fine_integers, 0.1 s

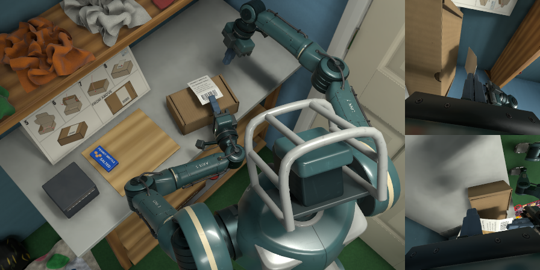R 631 -133 145, -2 34 -94, -100 -9 -1, 0. L 520 -32 122, 100 -9 1, -1 1 100, 0. Base. Camera -180 341 1360, 42 -21 -88, -39 -92 3
63062,-13256,14526,-21329,19394,3611,0,51972,-3161,12194,12425,11391,11392,16,0,0,0

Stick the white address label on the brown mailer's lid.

63055,-13260,14529,-21326,19390,3614,0,51990,-3724,11826,12451,11377,11362,19,-14,-3,0
